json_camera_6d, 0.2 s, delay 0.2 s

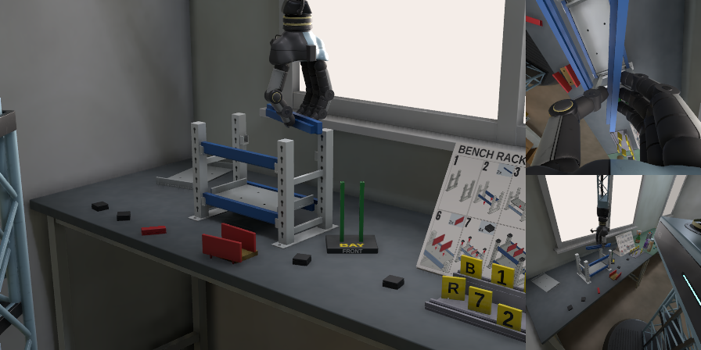R 73 -124 1715, 1 96 27, 90 -13 41, 14, tips 0 -20 175, 30 17 178, 0 17 178, -30 16 178. Camera 604, -1 -96 -27
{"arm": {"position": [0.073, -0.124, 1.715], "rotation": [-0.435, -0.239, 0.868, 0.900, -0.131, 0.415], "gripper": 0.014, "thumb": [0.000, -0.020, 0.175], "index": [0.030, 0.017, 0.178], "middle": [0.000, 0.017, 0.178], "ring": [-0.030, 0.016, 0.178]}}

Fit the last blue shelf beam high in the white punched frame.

{"arm": {"position": [0.037, -0.114, 1.774], "rotation": [-0.736, -0.170, 0.656, 0.677, -0.216, 0.703], "gripper": 0.000, "thumb": [0.000, 0.003, 0.165], "index": [0.030, 0.005, 0.173], "middle": [0.000, 0.004, 0.173], "ring": [-0.030, 0.003, 0.173]}}
